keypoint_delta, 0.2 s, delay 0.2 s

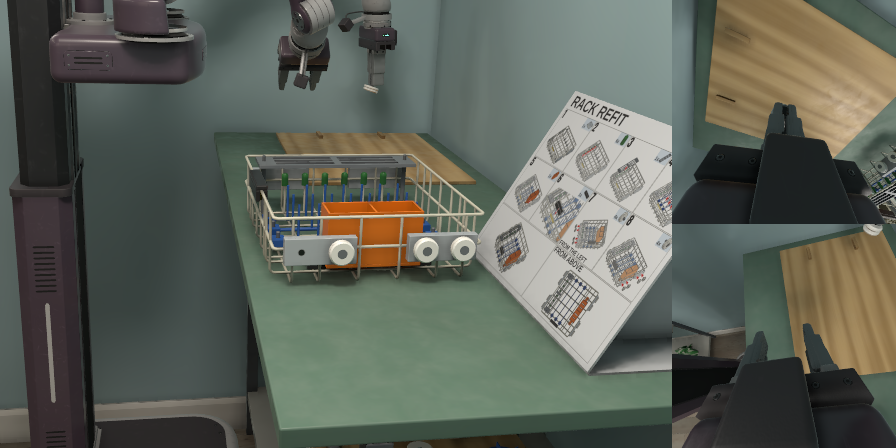R -68 260 1733, -14 67 73, 98 0 19, 52. L 106 286 1992, 5 100 2, 40 0 -92, 7. Base. Camera 459, 1 31 95, 100 -4 0

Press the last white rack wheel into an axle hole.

R500500500501500500501500500 L420481417490499496497500485 B500500500
